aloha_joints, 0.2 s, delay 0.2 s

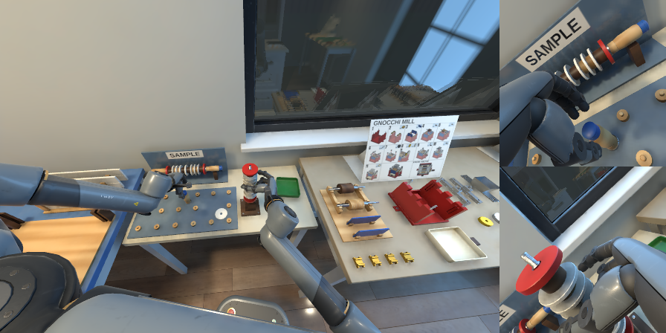R joints 1 15 -47 105 -35 -35 133, 532 63 196, 44 84 -33, 86 -50 -13, 49, tips 17 1 124, 28 91 125, 6 44 75, -13 40 67. L joints 70 87 -122 114 8 -39 121, 508 370 98, 1 0 -100, -94 -35 -1, 46, tips 17 -15 124, 26 -78 125, 6 -78 125, -13 -40 62. Torso joints 728. Head 8 47. Camera 129 12 714, 67 10 -73, 15 -99 0
[1.230, 1.521, -2.121, 1.992, 0.145, -0.676, 2.110, 0.48, 0.017, -0.015, 0.124, 0.026, -0.078, 0.125, 0.006, -0.078, 0.125, -0.013, -0.040, 0.062, 0.015, 0.256, -0.822, 1.828, -0.608, -0.615, 2.323, 0.51, 0.017, 0.001, 0.124, 0.028, 0.091, 0.125, 0.006, 0.044, 0.075, -0.013, 0.040, 0.067, 0.728, 0.148, 0.822]

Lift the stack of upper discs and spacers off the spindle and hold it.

[1.297, 1.600, -2.117, 2.076, 0.238, -0.694, 2.000, 0.52, 0.017, -0.013, 0.124, 0.026, -0.080, 0.125, 0.006, -0.080, 0.125, -0.013, -0.040, 0.067, 0.016, 0.256, -0.823, 1.828, -0.607, -0.617, 2.322, 0.52, 0.017, 0.002, 0.124, 0.027, 0.091, 0.125, 0.006, 0.044, 0.075, -0.013, 0.041, 0.066, 0.728, 0.147, 0.823]
